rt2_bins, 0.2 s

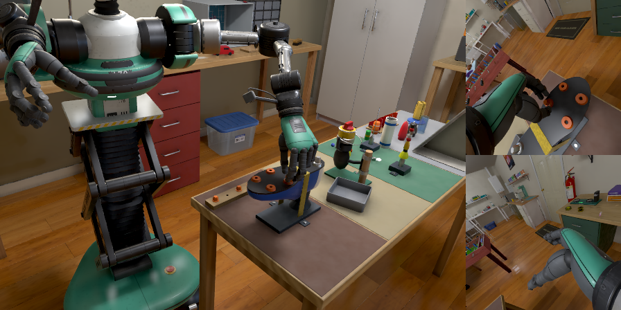R 527 -187 409, 63 56 -54, 70 -72 6, 96, tips 15 -12 123, 21 106 124, 4 106 125, -13 107 122, -28 104 102. L 561 272 171, -1 -1 -100, -98 21 1, 21, tips 15 -28 124, 24 -65 125, 6 -65 125, -10 -40 66, -21 -39 59. Base. Camera 1136 -254 614, -75 47 -46, 51 86 5

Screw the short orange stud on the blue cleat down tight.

0 128 128 128 128 128 128 0 128 128 128 128 128 128 128 128 128 128 128 128 128 128 128 128 128 128 129 127 193 198 128 128 128 128 128 128 128 128 128 128 128 128 128 128 128 128 128 128
